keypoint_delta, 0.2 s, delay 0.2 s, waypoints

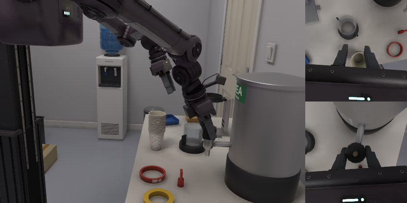R 186 299 755, 41 91 9, 23 0 -97, 40. L 80 222 1001, 40 91 -13, -31 0 -95, 36. Base. Camera 475, 1 26 96, 100 -3 0

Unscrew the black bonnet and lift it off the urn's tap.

R528498466416500533479500605 L501500501499500499499501499 B500500500
